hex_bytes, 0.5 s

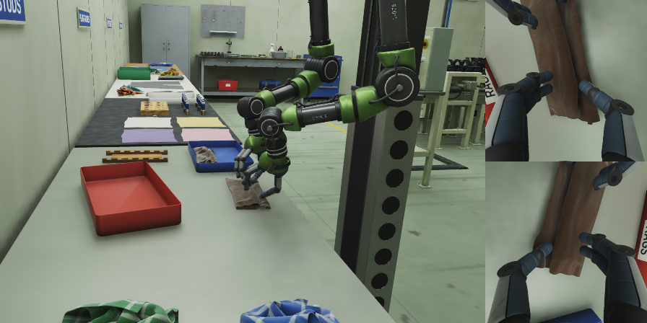R 34 459 1363, -25 86 -46, -73 -47 -49, 40, tips 0 -30 145, 12 28 147, -12 28 146. L 61 459 1242, -41 86 32, 87 47 -16, 40, tips 0 29 146, 12 -28 147, -12 -28 147. Base. Camera 1316, 1 29 96, 100 -4 0

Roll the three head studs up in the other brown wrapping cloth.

7B385B854809802804AD58008008008008008008008008007B97AD858800800800AE1800800800800800800800800800800800800
